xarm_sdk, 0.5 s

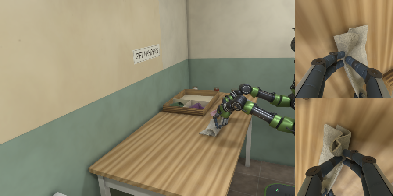R 529 -62 843, 29 15 -94, -84 -43 -33, 0, tips 0 -12 146, 12 5 147, -12 3 147. L 529 121 841, 30 -13 -94, 86 -39 33, 1, tips 0 12 146, 12 -5 147, -12 -5 146. Base. Camera 225 1556 1500, 47 -83 -29, -88 -47 -8
right.set_servo_cartesian([528.9, -61.7, 842.9, -160.8, 0.0, -63.3])
right.set_gripper_position(0)
right.move_thumb(0.0, -12.0, 145.8)
right.move_index(11.5, 5.0, 147.0)
right.move_middle(-11.5, 3.4, 147.0)
left.set_servo_cartesian([529.2, 120.7, 841.1, 160.8, -0.2, 65.6])
left.set_gripper_position(4)
left.move_thumb(0.0, 12.5, 145.9)
left.move_index(11.5, -5.4, 147.4)
left.move_middle(-11.5, -5.1, 146.3)
base.move(0.0, 0.0, 0.0)

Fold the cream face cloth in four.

right.set_servo_cartesian([492.0, -62.8, 809.0, -156.7, -0.1, -63.2])
right.move_thumb(0.0, 6.6, 137.2)
right.move_index(11.5, -8.8, 140.7)
right.move_middle(-11.5, -10.0, 140.3)
left.set_servo_cartesian([492.4, 122.9, 807.3, 156.7, -0.2, 65.6])
left.set_gripper_position(0)
left.move_thumb(0.0, -6.0, 137.1)
left.move_index(11.5, 10.0, 140.5)
left.move_middle(-11.5, 6.9, 140.5)
